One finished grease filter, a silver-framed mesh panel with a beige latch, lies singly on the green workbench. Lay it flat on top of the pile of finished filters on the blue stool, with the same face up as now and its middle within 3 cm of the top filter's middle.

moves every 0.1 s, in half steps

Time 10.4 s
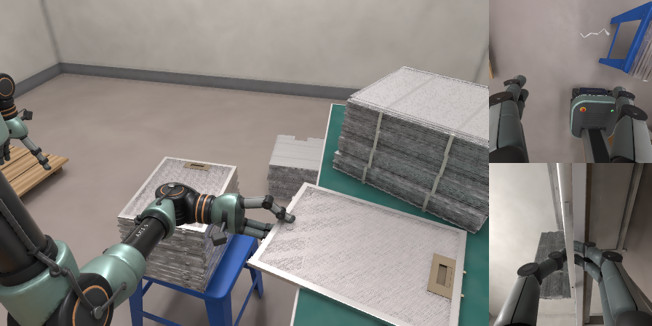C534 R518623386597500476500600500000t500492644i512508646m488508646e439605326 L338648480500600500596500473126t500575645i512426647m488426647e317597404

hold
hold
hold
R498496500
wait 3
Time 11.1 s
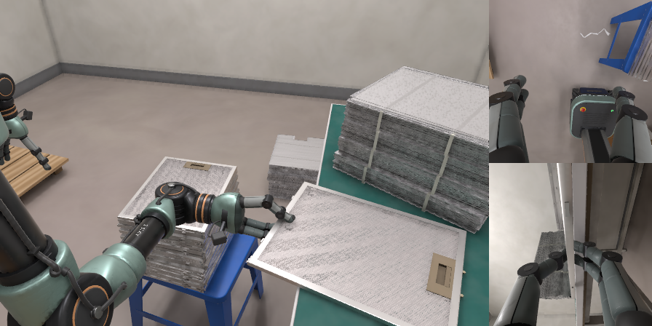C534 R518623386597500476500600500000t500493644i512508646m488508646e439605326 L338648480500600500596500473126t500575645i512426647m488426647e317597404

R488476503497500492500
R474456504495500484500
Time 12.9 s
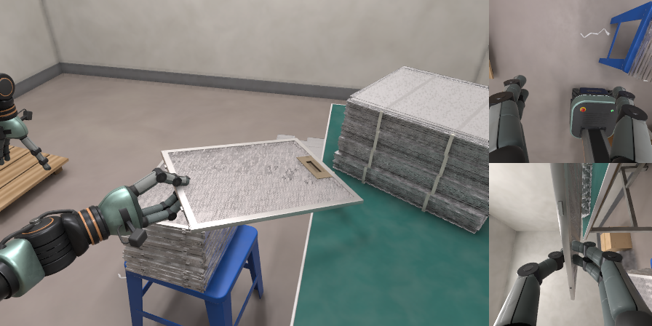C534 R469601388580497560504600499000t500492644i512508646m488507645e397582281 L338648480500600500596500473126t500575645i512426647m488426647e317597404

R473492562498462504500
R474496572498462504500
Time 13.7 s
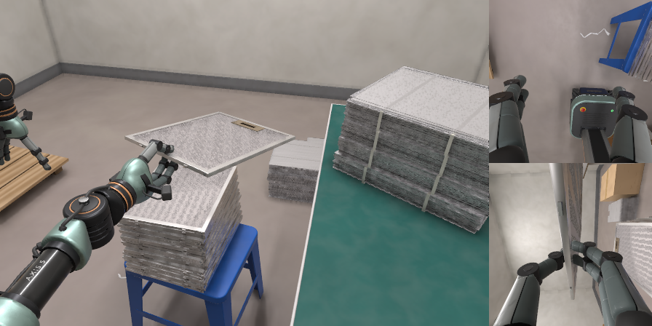C534 R457606421537503593500600496000t500492644i512508646m488507645e419594290 L338648480500600500596500473126t500575645i512426647m488426647e317597404

R475528542496474500500
R484516519500486500500
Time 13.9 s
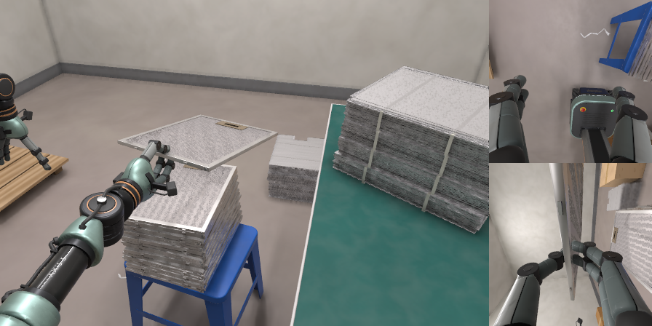C534 R454609427528505596500600495000t500492644i512508646m488507645e423596293 L338648480500600500596500473126t500575645i512426647m488426647e317597404

R487512507500490500500
R489510507500492500500
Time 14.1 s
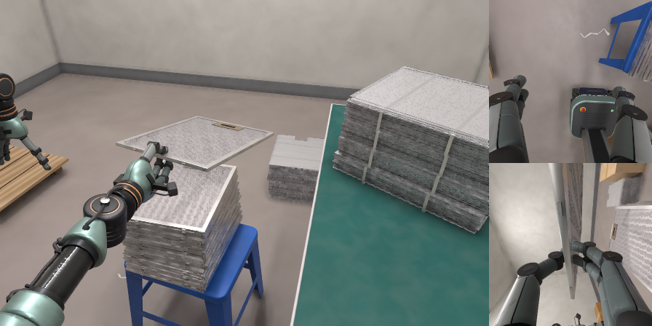C534 R453611428524505597500600494000t500492644i512508646m488507645e423597294 L338648480500600500596500473126t500575645i512426647m488426647e317597404

R489512509500492500500
R489514509500492500500
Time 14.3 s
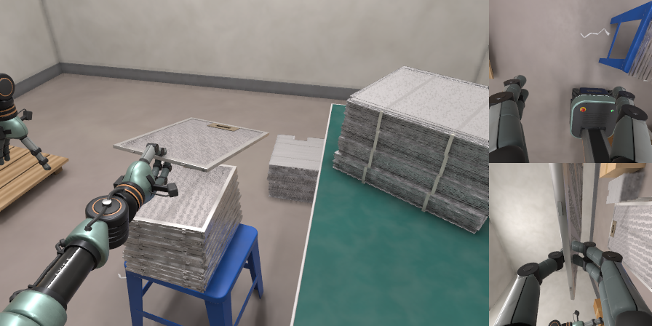C534 R452612429521506597500600494000t500492644i512508646m488507645e423597295 L338648480500600500596500473126t500575645i512426647m488426647e317597404

R487512509500490500500
R483516509502488500500
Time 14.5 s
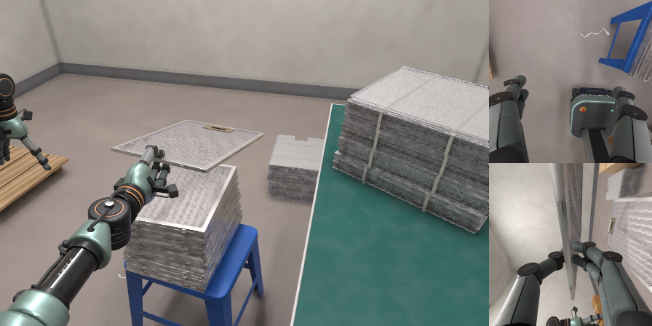C534 R450614430518507598500600493000t500492644i512508646m488507645e424598295 L338648480500600500596500473126t500575645i512426647m488426647e317597404

R475530512504484502500e498510518 Le500500500
R465548515504480502500
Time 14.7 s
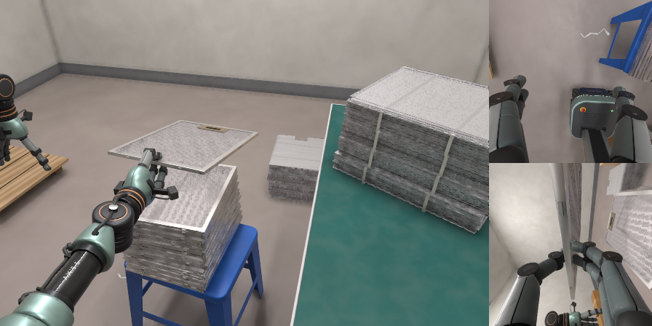C534 R448617431513506599500600494000t500492644i512508646m488507645e424599296 L338648480500600500596500473126t500575645i512426647m488426647e317598404

R457568518508476501500
R459586515510476501500
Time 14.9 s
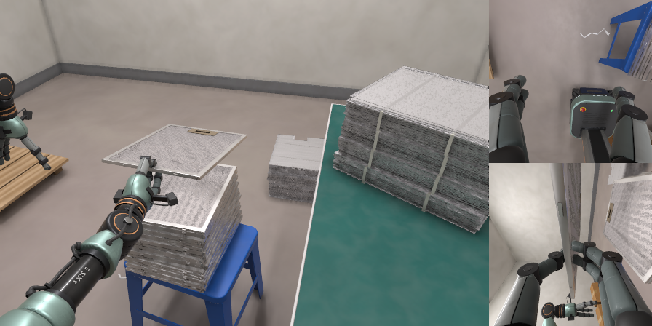C534 R444624433505504600500600496000t500492644i512508646m488507645e422600300 L338648480500600500596500473126t500575645i512426647m488426647e317597404

R469586511510482499500
R479592508512486497500
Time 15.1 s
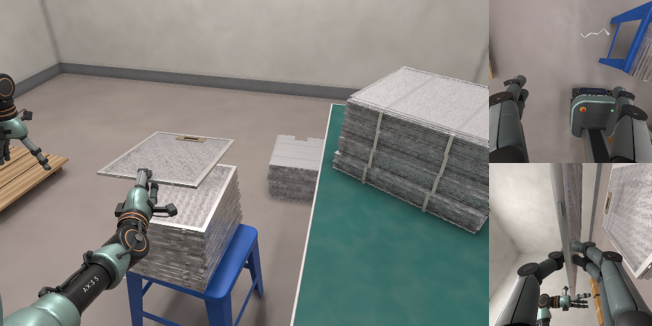C534 R440633434498500600500600500000t500492644i512508646m488507645e422602305 L338648480500600500596500473126t500575645i512426647m488426647e317597404

R489592507512494497500
R495586506510500497500
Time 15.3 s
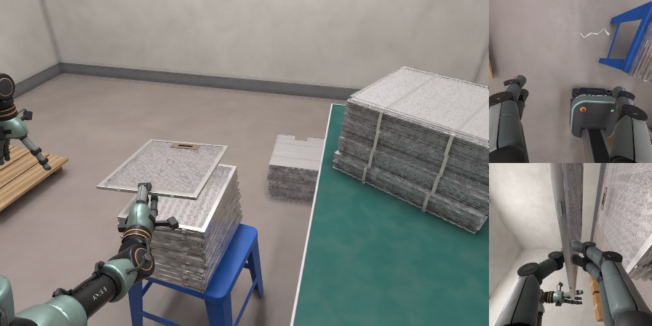C534 R439643435495496600501600504000t500492644i512508646m488507645e422604311 L338648480500600500596500473126t500575645i512426647m488426647e317597404

R496574502508504497500
R500560498506506500500
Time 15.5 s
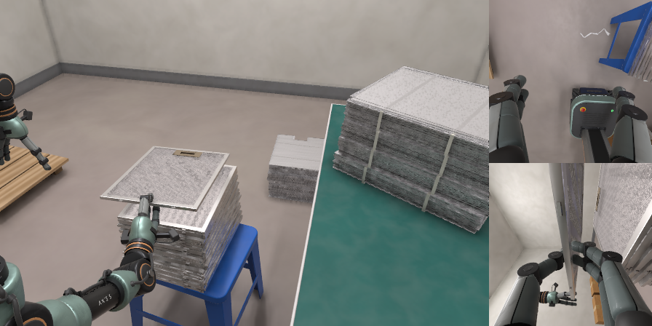C534 R438651436497493600501600507000t500492644i512508646m488507645e422606318 L338648480500600500596500473126t500575645i512426647m488426647e317597404

R500538496504504500500
hold
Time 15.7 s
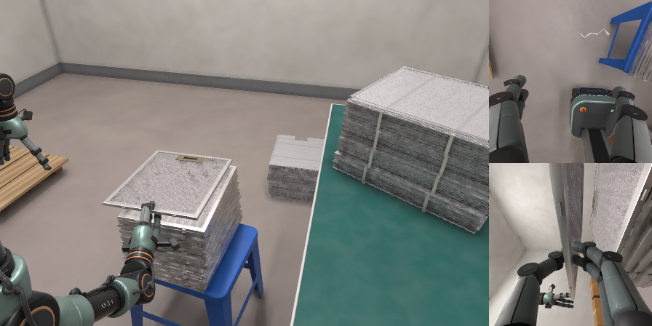C534 R439656435499492600501600508000t500492644i512508646m488507645e422607322 L338648480500600500596500473126t500575645i512426647m488426647e317597404

hold
hold
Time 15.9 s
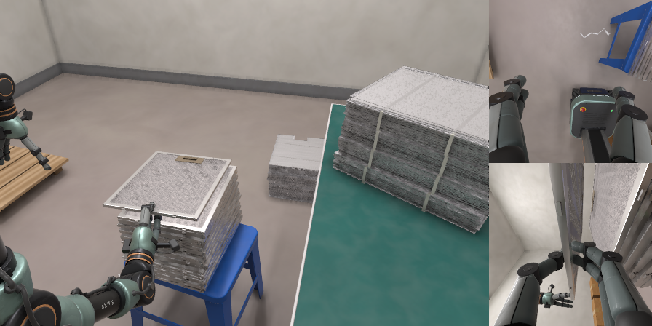C534 R439657435499492600502600508000t500492644i512508646m488507645e422607322 L338648480500600500596500473126t500575645i512426647m488426647e317597404

R500514498498502502500
R500530500498504502500
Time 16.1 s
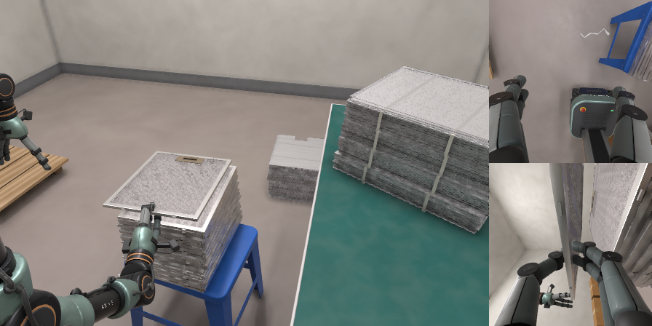C534 R439657435499492600502600508000t500492644i512508646m488507645e422607322 L338648480500600500596500473126t500575645i512426647m488426647e317597404

R498540500496504502500
R498544500494502500500
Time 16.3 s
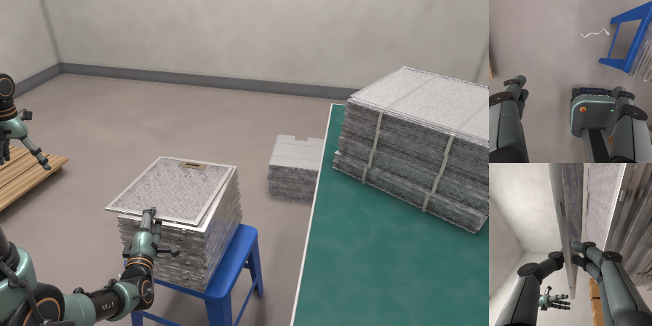C534 R439661435500493600501600507000t500492644i512508646m488507645e422607326 L338648480500600500596500473126t500575645i512426647m488426647e317597404

R500542498492500501500
R500540498494500500500
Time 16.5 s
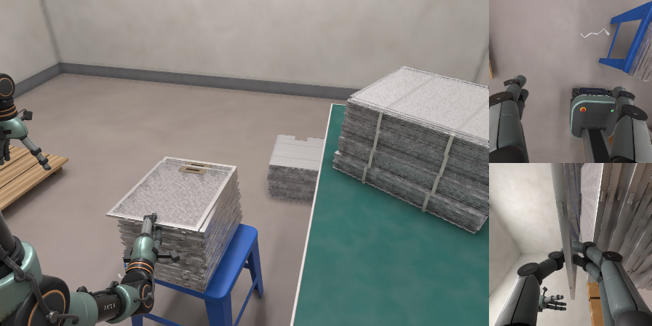C534 R439667435501497600500600503000t500492644i512508646m488507645e423607329 L338648480500600500596500473126t500575645i512426647m488426647e317597404

R500534498496500500500
R500528500496500500500
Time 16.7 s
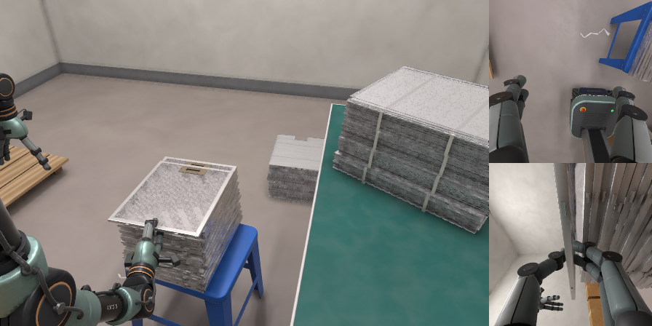C534 R439671435501498600500600502000t500492644i512508646m488508646e423607332 L338648480500600500596500473126t500575645i512426647m488426647e317597404

R500518500
R498510498t500522487i500482491m500484492
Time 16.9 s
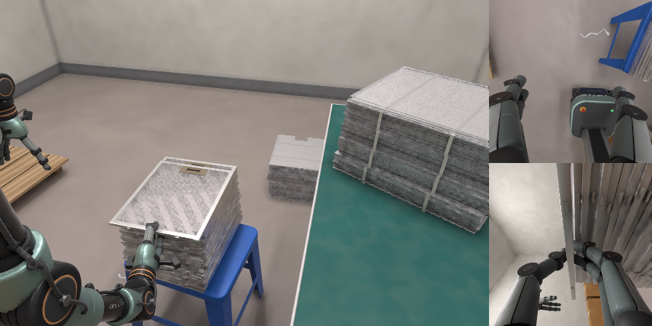C534 R439673435501500600500600500000t500492644i512508646m488508646e424607335 L338648480500600500596500473126t500575645i512426647m488426647e317597404

Rt500508497i500494498m500494498
R500500498t500499500i500501500m500501500
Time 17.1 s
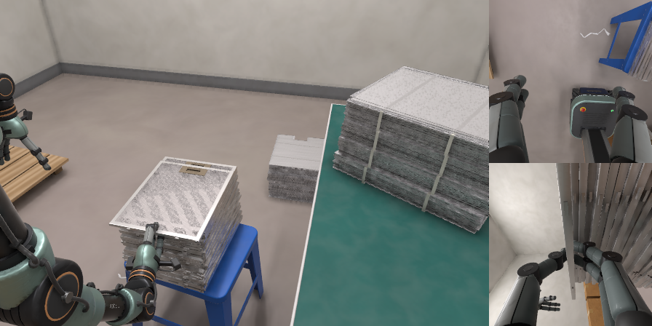C534 R439674435501499600500600501000t500492644i512508646m488508646e424607336 L338648480500600500596500473126t500575645i512426647m488426647e317597404

Rt500498500i500502500m500502500
Rt500497499i500503499m500503499
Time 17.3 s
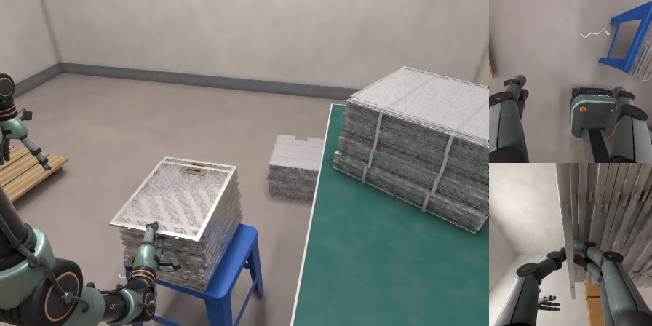C534 R439674435501500600500600500003t500490645i512510646m488510646e424607336 L338648480500600500596500473126t500575645i512426647m488426647e317597404

Rt500497500i500504500m500504500
Rt500490500i500509500m500509500
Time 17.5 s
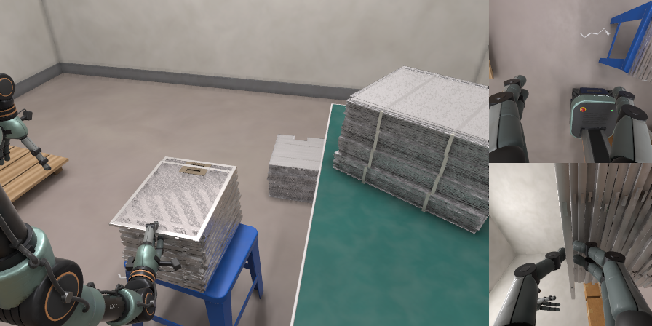C534 R439674435501500600500600500006t500488645i512511646m488511646e424607336 L338648480500600500596500473126t500575645i512426647m488426647e317597404

Rm500508501
hold
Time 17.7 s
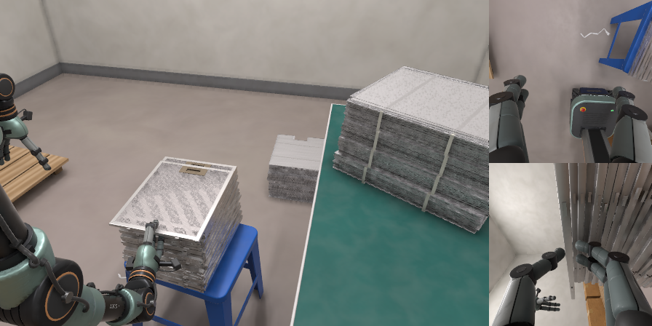C534 R439674435501500600500600500018t500481645i512517646m488517646e424607336 L338648480500600500596500473126t500575645i512426647m488426647e317597404

Rt500498501i500503501
hold
Rm500501500
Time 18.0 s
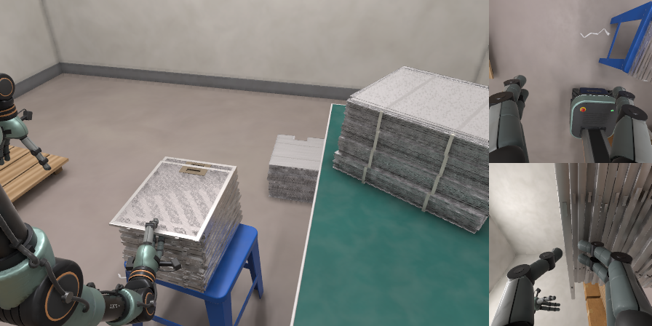C534 R439674435501500600500600500023t500479646i512520647m488519647e424607336 L338648480500600500596500473126t500575645i512426647m488426647e317597404

hold
hold
R494498478
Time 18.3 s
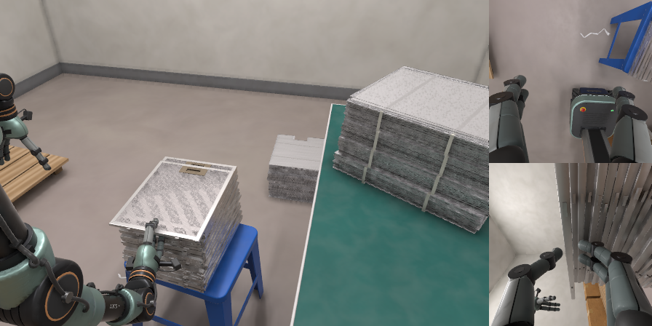C534 R439674435501500600500600500023t500479646i512520647m488520647e424607336 L338648480500600500596500473126t500575645i512426647m488426647e317597404

R488498457
R483500439
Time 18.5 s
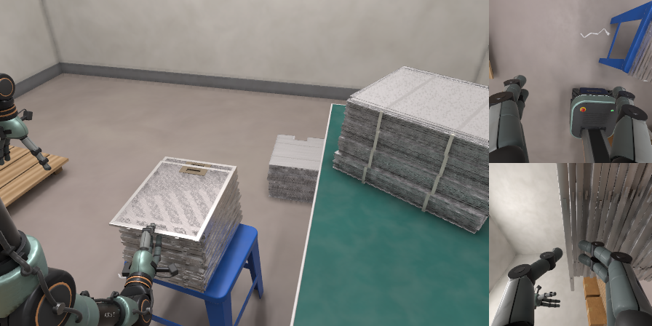C534 R437674429501500600500600500023t500479646i512520647m488520647e423607331 L338648480500600500596500473126t500575645i512426647m488426647e317597404

R481496439
R482488455
